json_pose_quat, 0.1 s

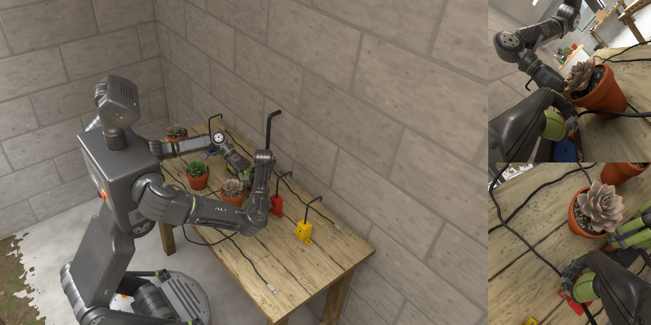R 497 -182 61, 16 -61 -77, -18 75 -63, 8, tips 18 38 124, 26 61 126, 7 61 127, -10 43 56, -22 42 51. L 494 -26 59, 12 -42 -90, 4 91 -42, 8, tips 17 -35 124, 26 -57 126, 6 -60 126, -10 -43 56, -22 -42 51. Base. Camera -262 -1043 1276, 45 61 -65, 81 -59 1
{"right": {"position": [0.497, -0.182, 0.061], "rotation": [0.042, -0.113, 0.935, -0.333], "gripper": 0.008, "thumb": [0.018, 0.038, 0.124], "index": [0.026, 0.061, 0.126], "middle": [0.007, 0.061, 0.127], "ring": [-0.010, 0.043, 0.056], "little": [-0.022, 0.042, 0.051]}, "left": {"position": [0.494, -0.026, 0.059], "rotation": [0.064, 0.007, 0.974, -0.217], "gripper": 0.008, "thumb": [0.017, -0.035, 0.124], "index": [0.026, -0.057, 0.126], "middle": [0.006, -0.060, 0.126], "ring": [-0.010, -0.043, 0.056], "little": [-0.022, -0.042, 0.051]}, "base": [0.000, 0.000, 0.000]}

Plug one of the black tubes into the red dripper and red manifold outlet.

{"right": {"position": [0.512, -0.187, 0.064], "rotation": [0.051, -0.108, 0.934, -0.336], "gripper": 0.000, "thumb": [0.017, 0.056, 0.117], "index": [0.022, 0.046, 0.121], "middle": [0.006, 0.048, 0.121], "ring": [-0.011, 0.042, 0.056]}, "left": {"position": [0.509, -0.022, 0.057], "rotation": [0.070, 0.001, 0.974, -0.215], "gripper": 0.000, "thumb": [0.017, -0.056, 0.117], "index": [0.022, -0.046, 0.121], "middle": [0.005, -0.047, 0.121], "little": [-0.021, -0.042, 0.051]}}
